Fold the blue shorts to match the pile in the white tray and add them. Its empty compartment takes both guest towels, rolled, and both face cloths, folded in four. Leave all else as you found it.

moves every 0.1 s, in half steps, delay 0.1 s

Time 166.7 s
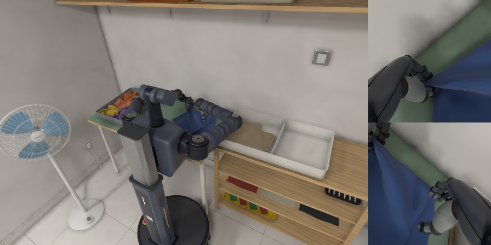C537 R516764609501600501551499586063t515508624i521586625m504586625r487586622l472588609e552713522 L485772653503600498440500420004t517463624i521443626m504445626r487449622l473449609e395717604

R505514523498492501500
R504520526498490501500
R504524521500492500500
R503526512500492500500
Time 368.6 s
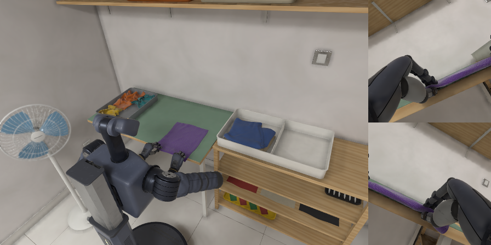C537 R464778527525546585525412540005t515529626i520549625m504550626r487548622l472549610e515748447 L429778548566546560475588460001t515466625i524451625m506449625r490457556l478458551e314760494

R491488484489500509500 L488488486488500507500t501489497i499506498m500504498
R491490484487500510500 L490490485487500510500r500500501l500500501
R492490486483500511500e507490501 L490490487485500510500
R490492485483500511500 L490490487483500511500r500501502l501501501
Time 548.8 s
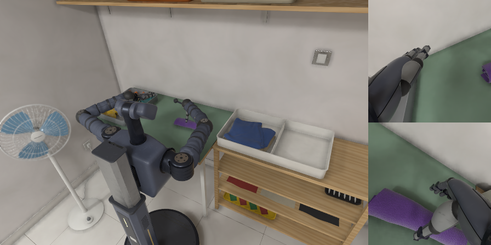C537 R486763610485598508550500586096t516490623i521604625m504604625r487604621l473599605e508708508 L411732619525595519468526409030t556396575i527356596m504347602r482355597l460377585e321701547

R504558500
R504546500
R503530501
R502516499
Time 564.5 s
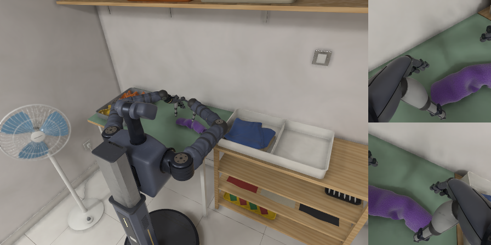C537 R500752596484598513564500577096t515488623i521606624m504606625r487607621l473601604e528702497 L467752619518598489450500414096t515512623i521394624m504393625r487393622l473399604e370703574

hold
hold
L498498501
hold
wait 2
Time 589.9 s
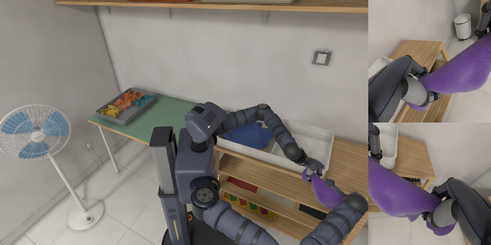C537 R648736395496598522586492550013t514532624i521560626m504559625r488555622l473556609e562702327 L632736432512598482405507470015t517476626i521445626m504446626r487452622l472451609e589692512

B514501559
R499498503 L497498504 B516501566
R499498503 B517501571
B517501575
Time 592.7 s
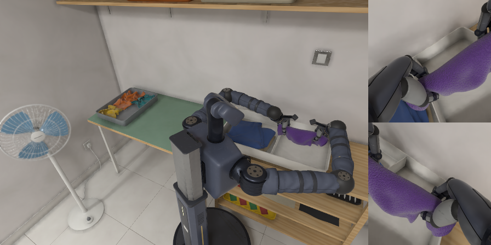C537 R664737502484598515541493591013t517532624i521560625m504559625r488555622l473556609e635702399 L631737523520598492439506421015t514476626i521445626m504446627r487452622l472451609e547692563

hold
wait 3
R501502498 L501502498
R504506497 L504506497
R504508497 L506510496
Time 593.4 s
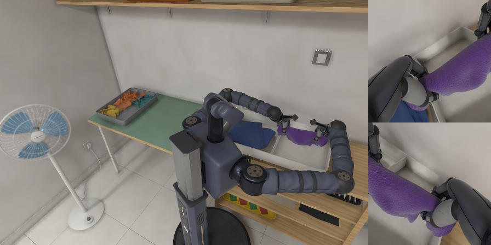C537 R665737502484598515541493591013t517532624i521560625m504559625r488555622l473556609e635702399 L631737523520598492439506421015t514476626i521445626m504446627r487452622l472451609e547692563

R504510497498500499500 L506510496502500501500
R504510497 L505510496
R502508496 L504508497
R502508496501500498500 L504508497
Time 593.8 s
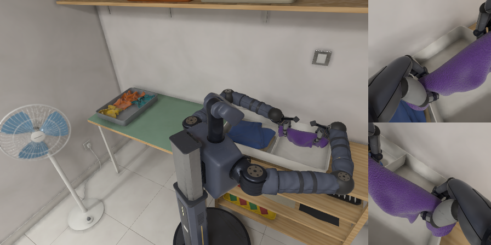C537 R666740501485598514541493591013t517532624i521560625m504559625r488555622l473556609e635703398 L632740522520598493439506421015t514476626i521445626m504446627r487452622l472451609e549693562

R504510497 L504510497
R504510497 L505510496502500501500
R503508499498500499500 L506510496
R503508499 L505510496
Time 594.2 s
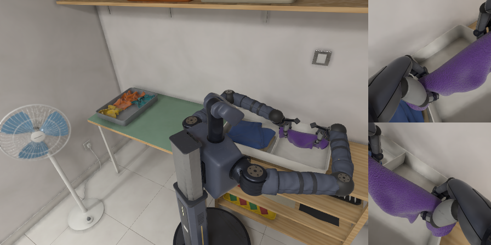C537 R666742501485598514542493591013t517532624i521560625m504559625r488555622l473556609e634704398 L633742521519598494439507421015t514476626i521445626m504446627r487452622l472451609e550695561

R503510499 L504508497
R502510496 L504508497
R502508496501500498500 L504510497501500503500
R502510496 L504510497
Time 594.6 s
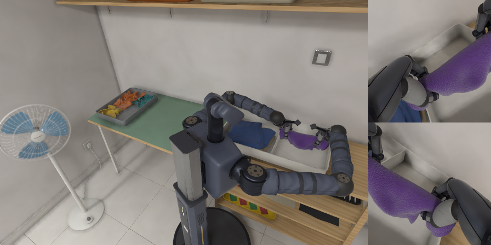C537 R667744500486598514542493591013t517532624i521560625m504559625r488555622l473556609e634705397 L634744520519598494439506421015t514476626i521445626m504446627r487452622l472451609e551696560

R501510498498500499500 L504510497
R503510499 L504510497
R503510499 L504510497
R501510498 L504510497502500501500
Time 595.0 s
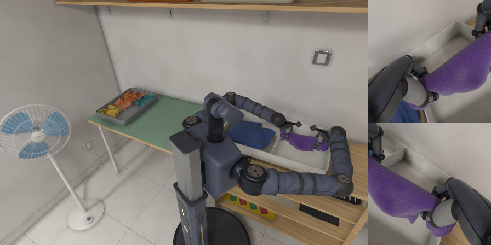C537 R668746500487598513542493591013t517532624i521560625m504559625r488555622l473556609e634706398 L635746520518598494439506421015t514476626i521445626m504446627r487452622l472451609e552697559

R501510498501500498500 L504510497
R501510498499500497500 L503510499
R501510498 L501510498
R501510498 L501510498
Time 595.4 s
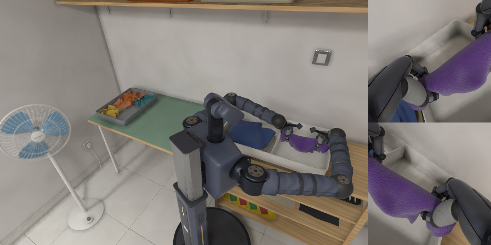C537 R668748499488598513542493591013t517532624i521560625m504559625r488555622l473556609e634707397 L636748520517598495439507421015t514476626i521445626m504446627r487452622l472451609e553698558

R501510498 L501510498502500501500
R501510498 L502510496
R501512498499502497500 L502510496
R500512500 L503512499
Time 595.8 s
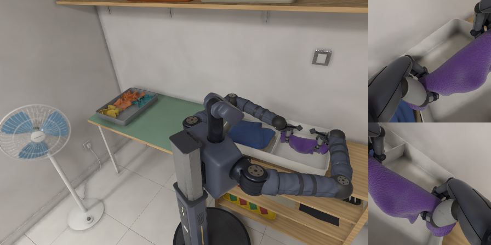C537 R668751499489599513542493590013t517532624i521560625m504559625r488555622l473556609e634708397 L636751519517598495439507421015t514476626i521445626m504446627r487452622l472451609e554699557

R498510499 L502512501e500500500
R498510499 L500512500
R500510500 L500510500502500501500
R500510500 L498510499
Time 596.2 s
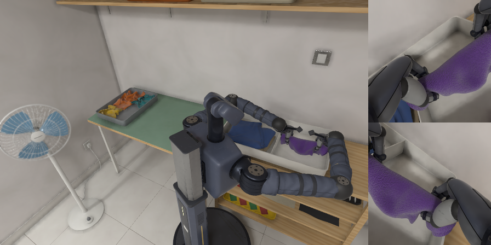C537 R668753499489599513543493590013t517532624i521560625m504559625r488555622l473556609e634708397 L636753519517598495439507421015t514476626i521445626m504446627r487452622l472451609e554700557

R500510500 L500510500
R498512499 L500512500
R498512499 L501510498
R498510499 L499510497
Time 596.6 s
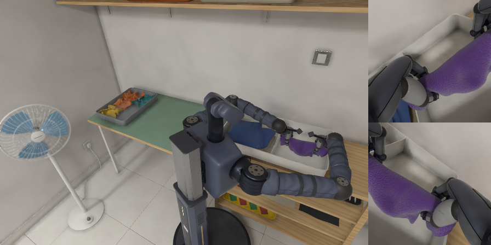C537 R668756499489599513542493590013t517532624i521560625m504559625r488555622l473556609e634709397 L636756519516599496439507421015t514476626i521445626m504446627r487452622l472451609e554701557

R500510500 L498512499
R500510500 L498512499
R498510499 L500510500
R498510499 L500510500
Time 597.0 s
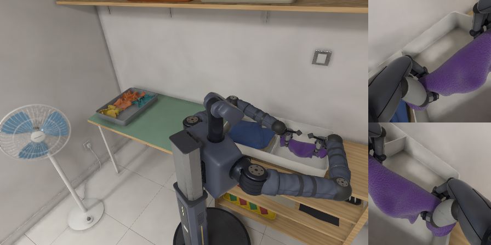C537 R668758499489599513542493590013t517532624i521560625m504559625r488555622l473556609e634711397 L636758519517599496439507421015t514476626i521445626m504446627r487452622l472451609e555703556

R498512499 L500512500
R500512500 L499512497
R500510500 L499510497
R498510499 L498510499
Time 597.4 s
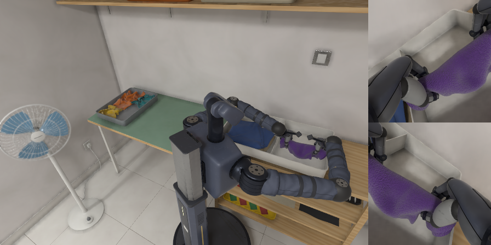C537 R668761499489599513542493590013t517532624i521560625m504559625r488555622l473556609e634712397 L636761518516599496439507421015t514476626i521445626m504446627r487452622l472451609e555704556

R498510499 L500510500
R498510499 L500510500
R500510500 L499510497
R498512499 L499512497
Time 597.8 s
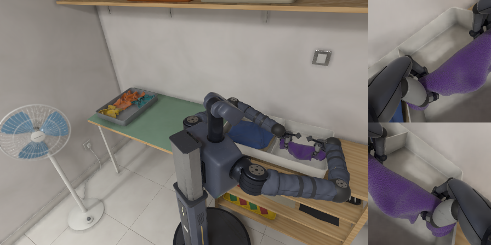C537 R668763499489599513542493590013t517532624i521560625m504559625r488555622l473556609e634713396 L636763518516599496439507421015t514476626i521445626m504446627r487452622l472451609e555705556

R498512499 L498512499
R498510499 L500510500e505500496
R500510500e502496501 L500510500e502498496
R499510497 L498510499
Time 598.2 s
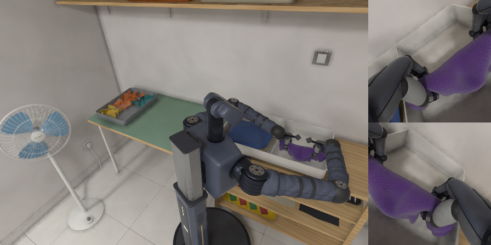C537 R668766498489599513542493590013t517532624i521560625m504559625r488555622l473556609e634714396 L636766518516599496439507421015t514476626i521445626m504446627r487452622l472451609e555706556

R501506498 L498506499
hold
L500500500
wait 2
R498502499499500497500 L500502500502500501500
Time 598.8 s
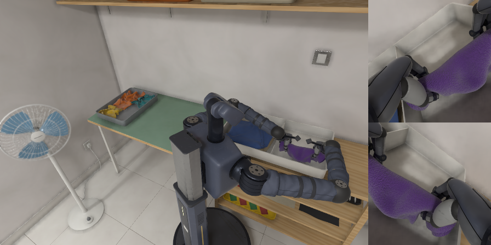C537 R668767498489599513543493590013t517532624i521560625m504559625r488555622l473556609e634714396 L636767518517599496439507421015t514476626i521445626m504446627r487452622l472451609e555707556

R498508499 L498508499
R499510497 L499512497
R497512496 L499512497
R497510496 L496510498
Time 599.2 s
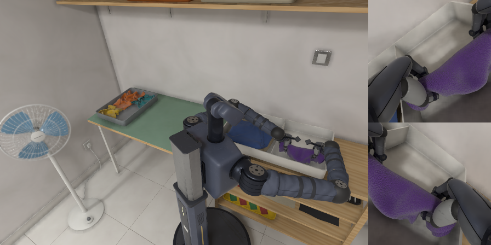C537 R668768498490599513543493590013t517532624i521560625m504559625r488555622l473556609e633714396 L636768518516599497438507422015t514476626i521445626m504446627r487452622l472451609e556708555

R497510496500498500500 L496510498
R498508495 L497510496
R498508495 L496510495499500502500
R498510495 L496508495
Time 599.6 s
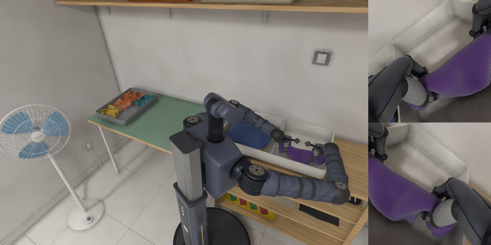C537 R667771497490599512542493591013t517532624i521560625m504559625r488555622l473556609e633715395 L636771517516599496438507422015t514476626i521445626m504446627r487452622l472451609e556710555

R496510494 L496508495
R496508494 L496508494
R496508494 L495508493
R495508493 L495508493
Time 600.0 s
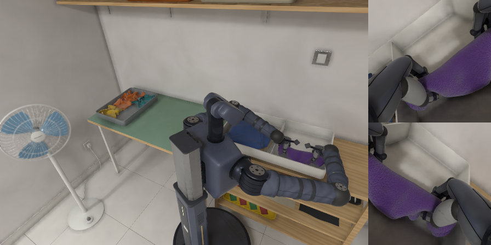C537 R667773496490599512542493591013t517532624i521560625m504559625r488555622l473556609e633716394 L635773516515599496438506422015t514476626i521445626m504446627r487452622l472451609e556711554

R496506491 L495506493
R496504491 L493506492
R496504491 L493506492
R496504491 L493504492
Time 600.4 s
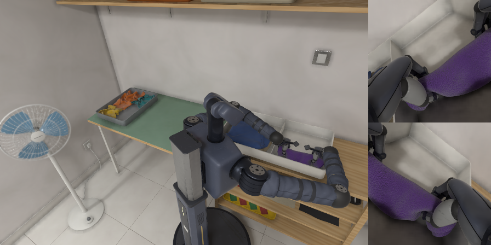C537 R666774494490599512542493591013t517532624i521560625m504559625r488555622l473556609e632717392 L633775514515599496438507422015t514476626i521445626m504446627r487452622l472451609e556712554

R494504490 L493502492
R494504490 L494504490
R494504490497500501500 L494504490
R494504490 L494502490
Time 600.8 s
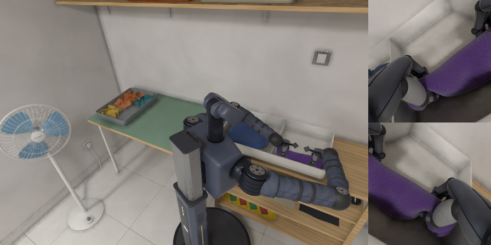C537 R665775492490599513542493591013t517532624i521560625m504559625r488555622l473556609e632717390 L632775513515599496438507422015t514476626i521445626m504446627r487452622l472451609e556712554

R496504491 L493502492
R496504491 L493504492499500502500e505496496
R494502490 L494504490
R494502490 L494502490
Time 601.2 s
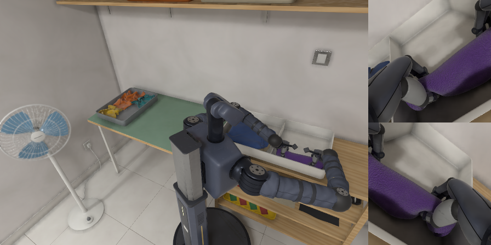C537 R664776490490599511542494591013t517532624i521560625m504559625r488555622l473556609e631717388 L631776511515599496438506422015t514476626i521445626m504446627r487452622l472451609e557712553

R494504490 L494502490
R494504490 L493502492
R494502490497500501500 L493502492
R496502491 L495502493
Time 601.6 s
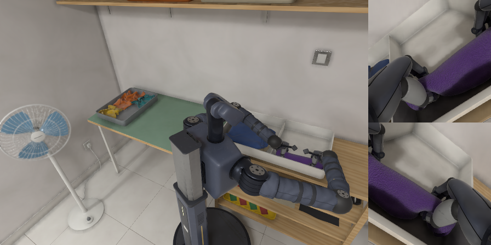C537 R662776488490599511542494591013t517532624i521560625m504559625r488555622l473556609e631716386 L629776509515599496438506422015t514476626i521445626m504446627r487452622l472451609e557712552

R498502495 L496502494499500502500
hold
hold
hold
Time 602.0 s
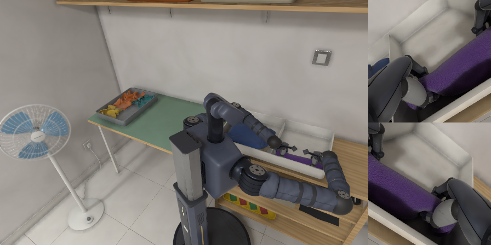C537 R662776487490599511542495591013t517532624i521560625m504559625r488555622l473556609e631716385 L628776508514599496438505422015t514476626i521445626m504446627r487452622l472451609e557712552

Rt498507498i500496499m501500500r500501500l499501500 L502502501t501492499i500504499m500501499r500499500l499499500
R500502500499500502500t498497500i500506501m500508501r499510501l498510502 L502502501497500501500t501500499i500492501m500491500r499488501l496488502
Rt498484500i500518500m500515500r500518501l498520502 Lt501510499i500480501m500481500r498470502l498473502
R501500503497500501500t498478500i500522500m500518500r500527499l500524500 L504500502t501514499i499473499m500472499r499467499l502466499
Rt499480500i500518499m500516500l501517499 Lt500514499i499478498m500478499r501477498l503480499
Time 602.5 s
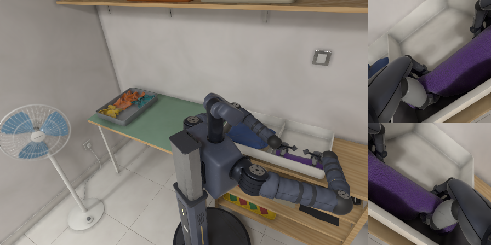C537 R662776487489599509542496591041t515519625i521576626m504573626r487573623l471575611e631716386 L629776508513599494438504422041t515484625i521428627m504428626r485426624l470426612e557713552

R501496503t500490500m500511500l501512498 L502498501497498501500t500508499r502489497l501489498
R501496503499500502500i500503500l501506499 L501496503t500503499l501495499
L501498503
hold
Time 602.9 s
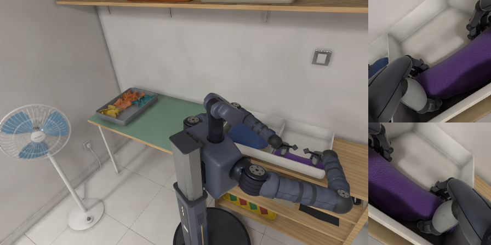C537 R662776487488599509542497591061t515509625i521585626m504584626r487585622l472587610e631716387 L629776508513599493439503421061t515491624i521416625m504415626r487415621l472414610e557713552

R499500502497500501500 L502500501497500501500t500500501
R499498502 L502498501
L501498503
R502498501
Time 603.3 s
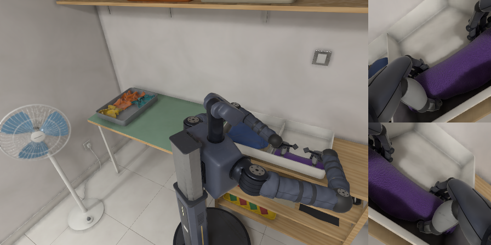C537 R662776487487599507542499591061t515509625i521585626m504584626r487585622l472587610e631716387 L629776508513599492439501421061t515491625i521415625m504415626r487415621l473413609e557713553

R501498503499500502500 L502498501497500501500
Lt500498500i500502500m500501500r501506500l500505500
R499498502497500501500 Lt501493500i500504500m500502500
R500498500 L500500500t501489499i500506500m500504499
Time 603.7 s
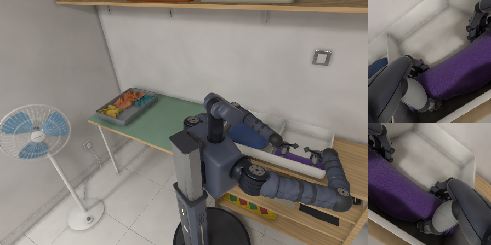C537 R662775488486599507542500591061t515509625i521585626m504584626r487585622l472587610e632716388 L630775508512599491439500421060t515491625i521416625m504415626r488418621l473416610e557713553

Lr500503500l500503500
Li500504500m500505500r500505500l500505500
Lt500499500i500504500m500505500r500506500l500506500
Lr500506500l500505500
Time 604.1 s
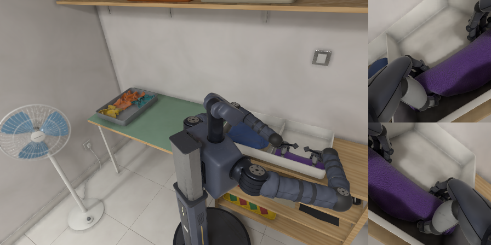C537 R662775488486599506542500591061t515509625i521585626m504584626r487585622l472587610e632716389 L630775508512599491439500421044t516481624i521423625m504421625r488424621l473423609e556713553

Lm500503500r500504500l500504500
Li500502500r500503500l500503500
Lm500502500r500503500
L500498500t499500500l500502500
R500490500 L500488500
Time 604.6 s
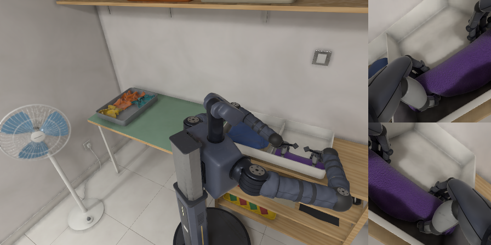C537 R662775488486599506542500591061t515509625i521585626m504584626r487585622l472587610e632716389 L630775508512599491439500421042t516482624i521425626m504424625r488429621l473427609e556713553

R499478502 L500478500m500501500r500501500l500502500
R501466503 L499466502t500499500
R503460504502502501500e503478499 L501458503497502501500e500472504
R503456504 L503456504m500501500r500501500
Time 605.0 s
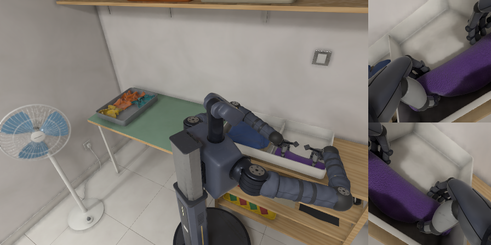C537 R662771488486599506542500591061t515509625i521585626m504584626r487585622l472587610e632714388 L630771508512599491439500421041t515482624i520426625m504426625r488431621l473429609e556711554

R503456504 L500456504500500500500i500501500
R504456505502500501500 L499456506501500498500l500501500
R506456505 L501456507t500507500i501492500m500492500r500487500l500487500
R508458506503500499500 L502456510501500498500t500510500i501489500m500489500r500487501l501486500
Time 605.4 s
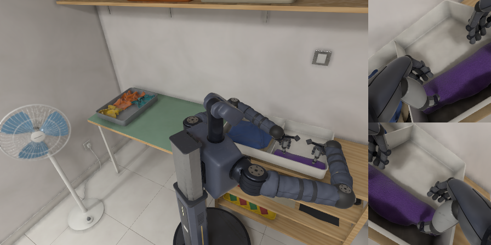C537 R663762489486599507543499590061t515509625i521585626m504584626r487585622l472587610e632710388 L630761509512599490438500421039t515481624i520426625m504427625r488431621l472429609e556705555

R508458506503500499500 L501458512502500496500r500487500
R511458505504500500500 L502458514502500496500i500496500r500493500l500494499e491472509
R512458506e502484505 L502458514
R511466505 L501466512501500498500
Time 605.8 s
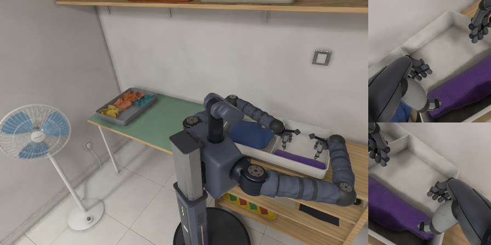C537 R665752490486599510543497590061t515509625i521585626m504584626r487585622l472587610e633708389 L630752512515599491438502422059t515490624i521416626m504416625r488417622l473415609e554700557

R509474505 L501476507
L500492504
R502496501
R500500500502500501500
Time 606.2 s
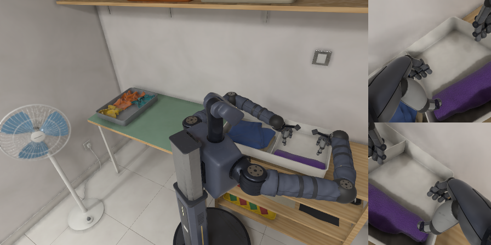C537 R667747491486599510543497590061t515509625i521585626m504584626r487585622l472587610e633705391 L631747514515598492438503422060t515491624i521416626m504416625r488415622l473413609e553696558

hold
hold
R488496492501502498500t500498500i500502500m500503500r500502500l500502500 L487496509501502498500t500502500i500498500m500498500r500498500l500498500
R479490485505506496500 L473490522504504497500
